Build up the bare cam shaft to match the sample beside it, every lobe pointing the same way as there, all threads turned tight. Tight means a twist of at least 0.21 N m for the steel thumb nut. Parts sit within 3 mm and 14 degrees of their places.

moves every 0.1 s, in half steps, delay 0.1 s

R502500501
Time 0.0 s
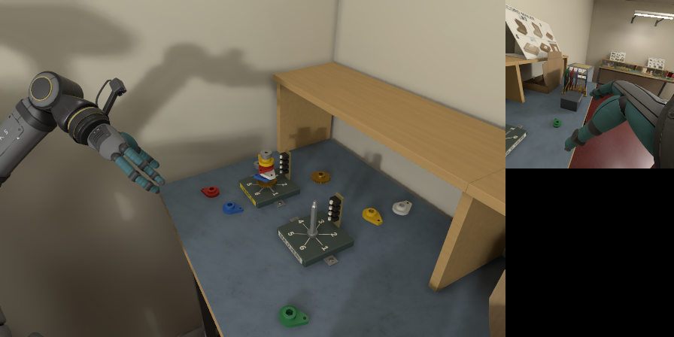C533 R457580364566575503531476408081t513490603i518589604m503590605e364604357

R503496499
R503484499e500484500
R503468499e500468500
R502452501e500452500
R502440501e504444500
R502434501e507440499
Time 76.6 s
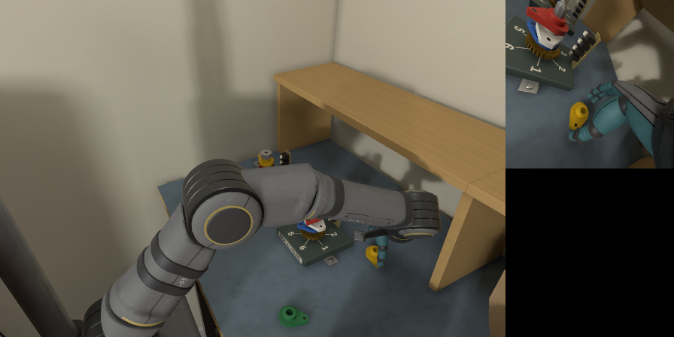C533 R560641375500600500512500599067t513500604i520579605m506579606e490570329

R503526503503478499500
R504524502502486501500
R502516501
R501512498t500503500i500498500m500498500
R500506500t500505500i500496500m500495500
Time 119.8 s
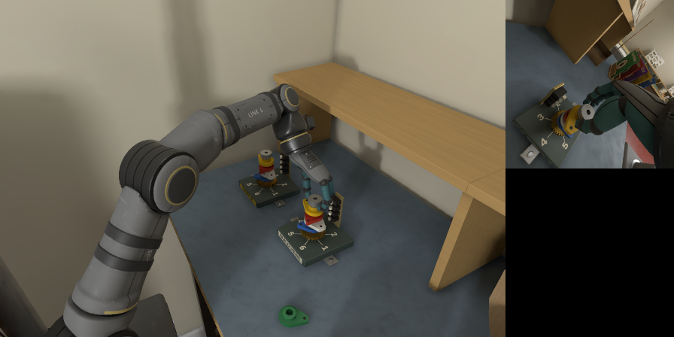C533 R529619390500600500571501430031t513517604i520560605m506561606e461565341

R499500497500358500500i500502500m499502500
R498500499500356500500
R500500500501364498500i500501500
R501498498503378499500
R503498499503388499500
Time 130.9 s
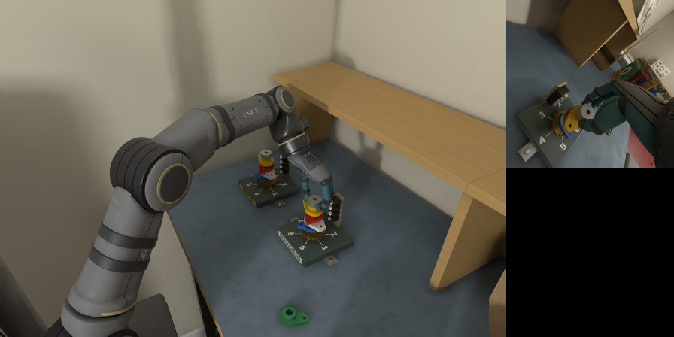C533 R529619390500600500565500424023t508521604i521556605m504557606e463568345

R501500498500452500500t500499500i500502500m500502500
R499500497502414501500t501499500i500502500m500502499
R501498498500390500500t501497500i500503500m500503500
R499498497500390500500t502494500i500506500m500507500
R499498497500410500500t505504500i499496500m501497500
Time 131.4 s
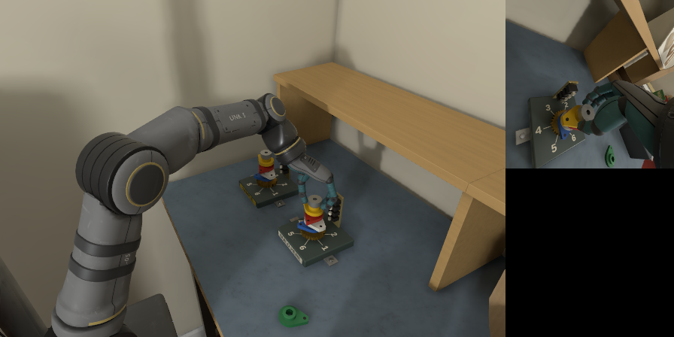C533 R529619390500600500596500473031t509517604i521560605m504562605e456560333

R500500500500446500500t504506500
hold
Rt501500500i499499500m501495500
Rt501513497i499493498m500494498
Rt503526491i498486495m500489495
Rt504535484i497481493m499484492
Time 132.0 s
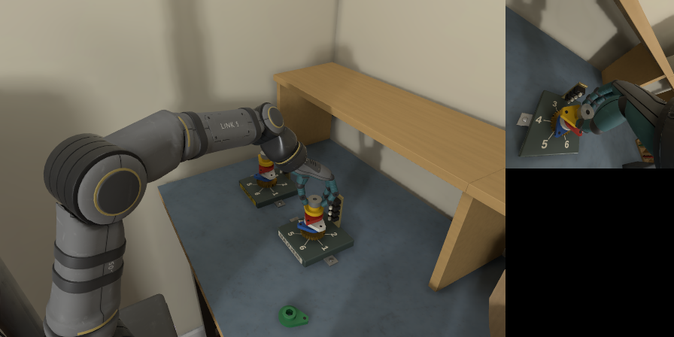C533 R529619390500600500600500496022t513522604i520556605m505557605e453558329

hold
R501498498500502500500t504534485m499484493
R501498498500516500500
R502498496500530500500
R501498498500542500500
R503498499500546500500t504531487i498483494m500485494
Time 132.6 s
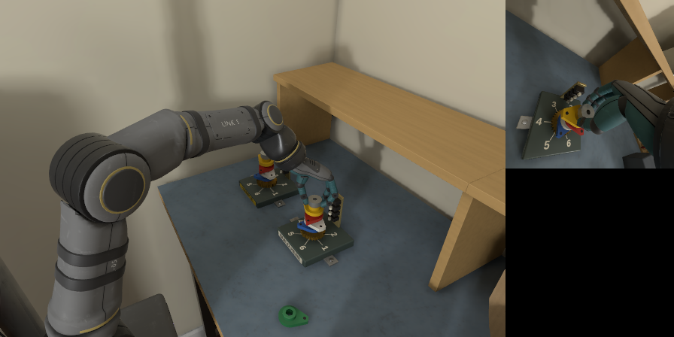C533 R528619391500600500598500482021t511523604i520556605m504557605e455559331

R502498496500546500500t506532486m500484493
R502498496500546500500t508533485i498482494
R502498496500548500500i497483494m500483492
R502498496500548500500t511533485
R500498496500548500500
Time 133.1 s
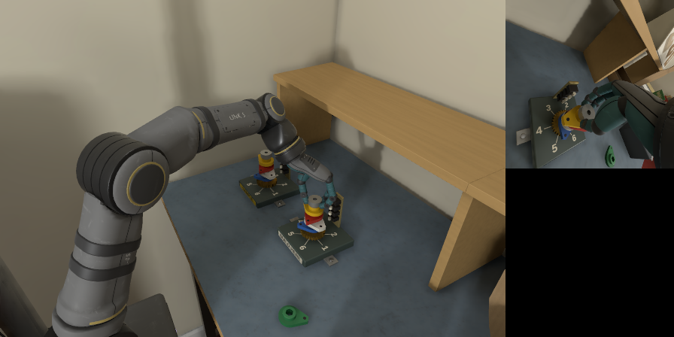C533 R529619391500600500585500447020t505523603i521553605m505557605e459563338

R500498496500548500500
R500498496500548500500t514533485
R500498496499546502500
R498498495499532502500t516533485
hold
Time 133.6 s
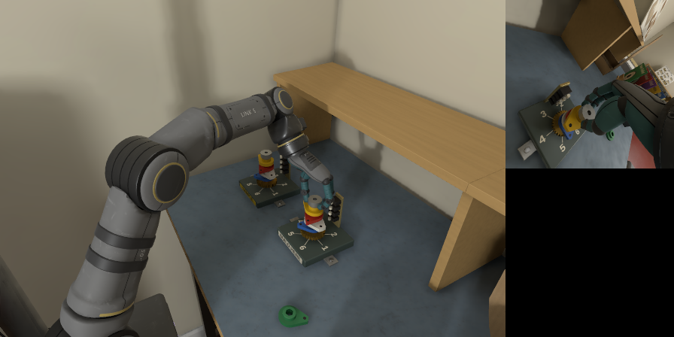C533 R529619391500600500566500425019t504523603i521553605m505557605e463568345

Rt517534484m499482492
hold
Rt518534484
Rt514526490i497488495m500486494
Rt505509498i499496498m501495498
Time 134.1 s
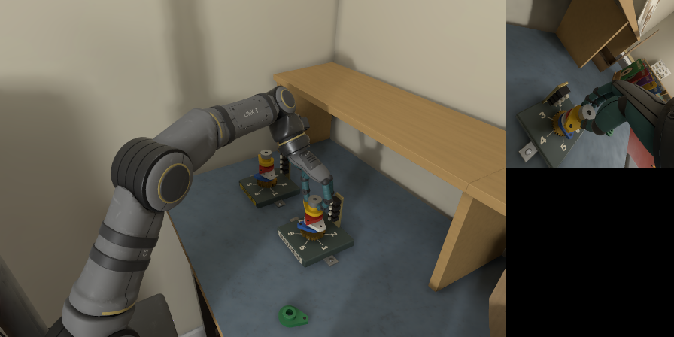C533 R529619391500600499565499424020t505523603i521554605m504557605e463569346

R498498495502500501500t499500500i500501500m501500500
R500498496502480501500t499499500m500501500
R500498496502452501500t500498500i499501500m499501500
R500498496500414500500t501498500i499502500m499502500
R499498497500390500500t502494500i499506500m500505500
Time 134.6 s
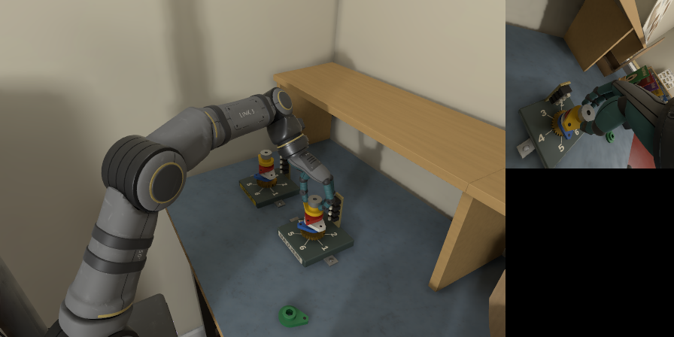C533 R529619391500600500581500441026t505520604i521556605m504560605e460564340

R499498497500390500500t505493500i499508500m501506500
R499498497500410500500t508503501i499497500m501496500
R500498500500446500500i499495500m501495500
Ri500495500m501495500
R500500500t501505500i500499500m500495500
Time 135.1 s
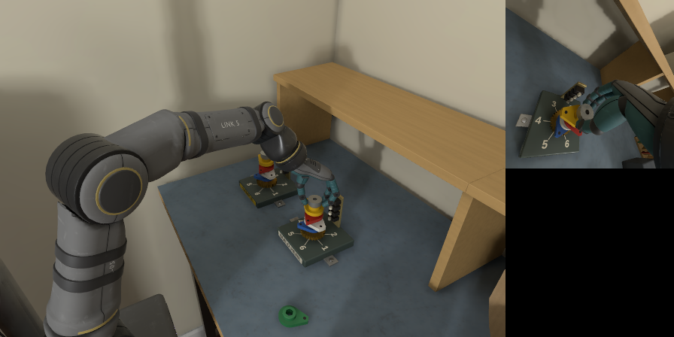C533 R529619390500600500600500496026t512519605i520558606m505559605e453558329

Rt501500500m500495500
Rt501507499i499496499m500497499
Rt502521494i499489497m500491496
Rt503526491i498486496m499488495
R503500499500502500500t503526491m499488495
R503500499500514500500t503527490i498485496m500487495
R503500499500530500500i498485495m500487494
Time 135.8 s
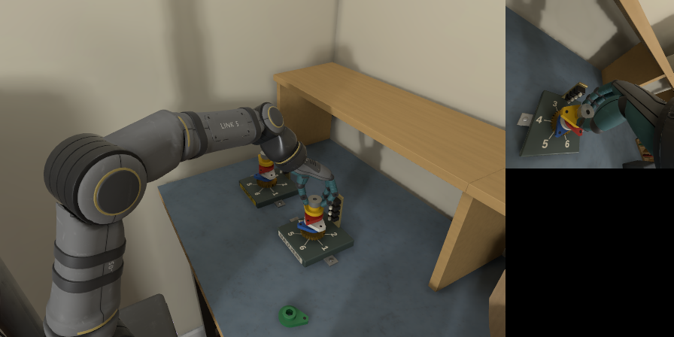C533 R529619390500600500600500492022t511522605i521555605m505556605e454558329

R503500499500542500500t504528489m500487494
R503500499500546500500t505529488m499486494
R501498498500546500500t507532486i497484494m499484493
R502498496500546500500t510535484i497483494m499482492
R502500496500548500500
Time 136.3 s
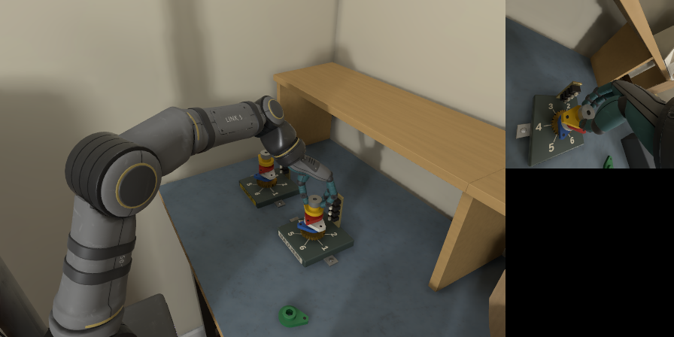C533 R529619391500600500593500463020t506523604i521554605m505557605e457561335

R500500496500548500500t513534484
R500498496500548500500t515534484
R501498494500548500500
R501498498500548500500t518534484
R501498498500546500500i495483493
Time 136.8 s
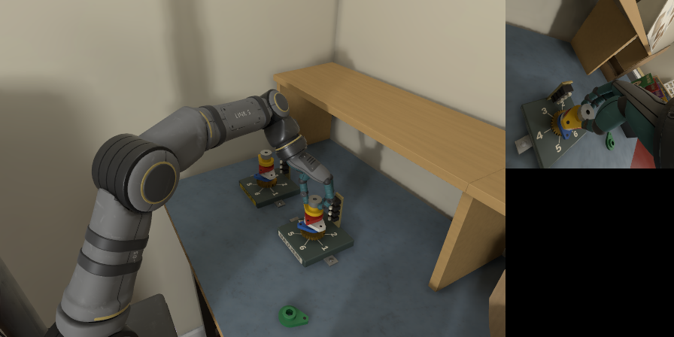C533 R529619390501600500575500433018t503524603i522554605m505556605e461566342

R501498498500532500500
Rt521533484i495482493
Rt523534483
R500498500501504503500
hold
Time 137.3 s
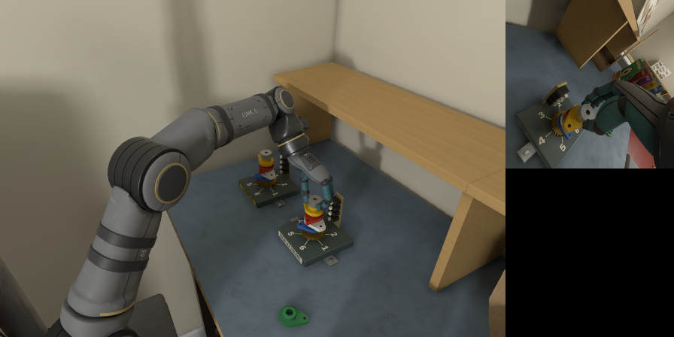C533 R529619390501600500565499424018t502525603i521554605m505556605e463568345

Rt524534483i496481492
hold
R500498500500502500500t516527490i496485494m499487494
R502498501t507510498i498495498m500495498
Rt499500500i499501500m500501500
Rt500499500i499502500
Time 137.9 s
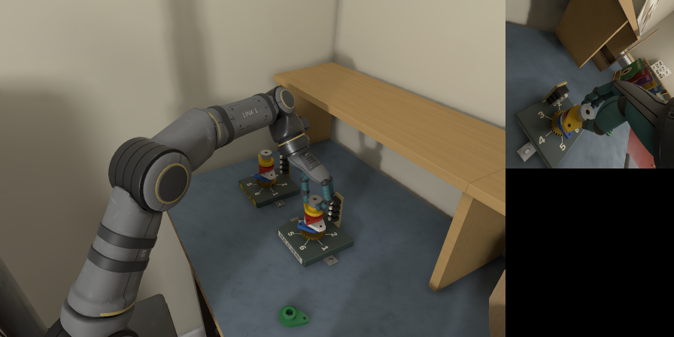C533 R529619390500600500565500424019t501524603i522555605m505557605e463568346

R501498498t501498500i499502500m500501500
R501496498t502498500i500502500m500502500
R501494498t504493500i500505500m500505500
R501488498t508488501i500511500m500511500
R501484498t508491501i499508500m500508500
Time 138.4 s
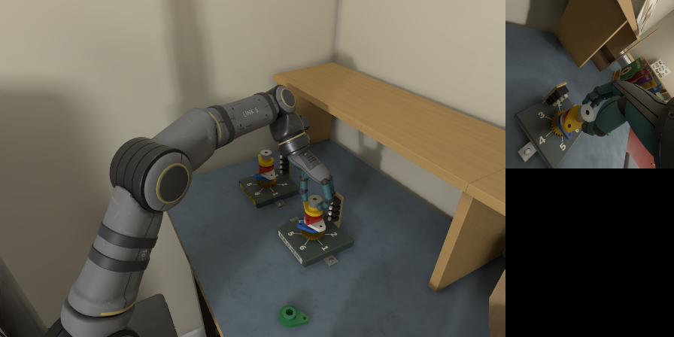C533 R529618390500600500564500423030t503518603i522560605m505562605e463569346

R501478498t507496501m500503500
R500472496501498498500t504499501i499501500
R493464491504488495500t503496501i499505500m500503500
R485456480507478490500
R469446467512462481500t501497500
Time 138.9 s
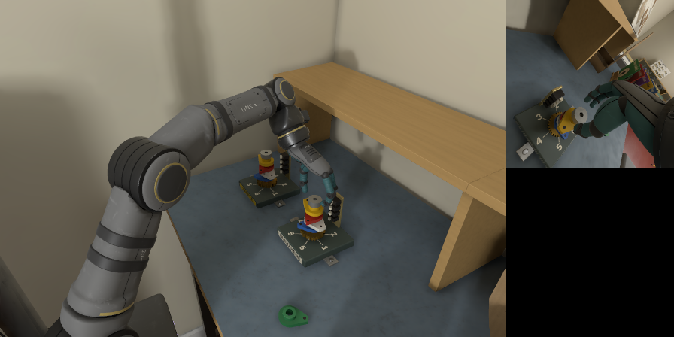C533 R528613390502600501567500426047t512510605i520569606m505569605e460565342

R454440454516450474500i500501500
R441436444516440468500
R436440442516438463500
R438450447512444466500
R447460456511454470500
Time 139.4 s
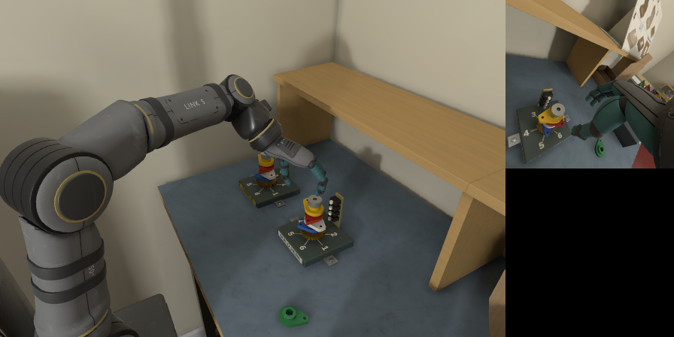C533 R518600380520597516589489457051t513508605i520571605m505571605e439554313

R463472469504468480500
R479482482503482488500
hold
R499498497501498498500
hold
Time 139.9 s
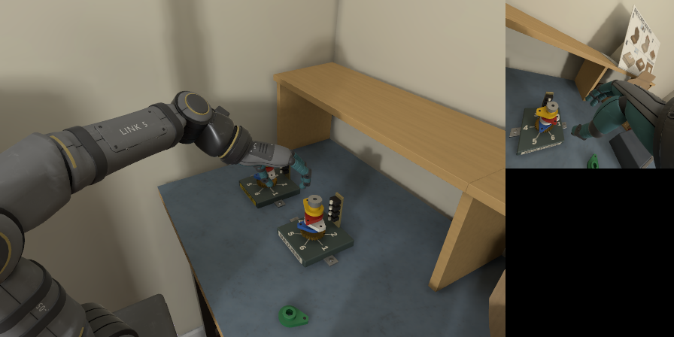C533 R511595376528593525594478473051t513508605i520571605m505571605e431555302

hold
hold
hold
hold
hold
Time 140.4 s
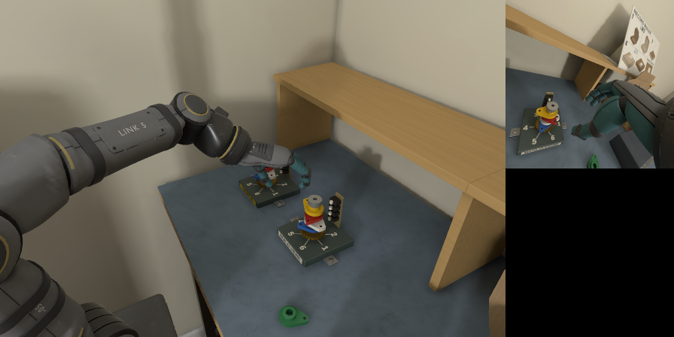C533 R511595375528593524594478473051t513508605i520571605m505571605e431555302

hold
hold
hold
hold
hold
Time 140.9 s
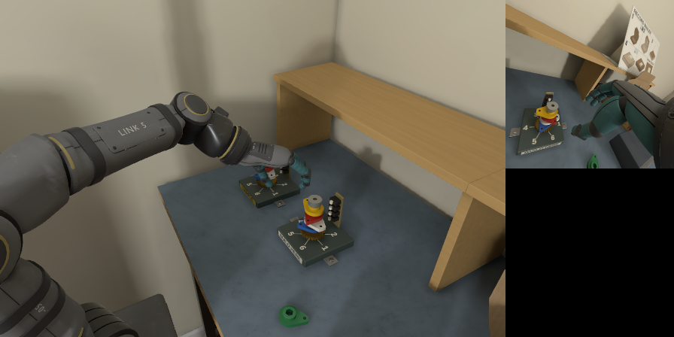C533 R511595375528593524594478473051t513508605i520571605m505571605e431555302

done
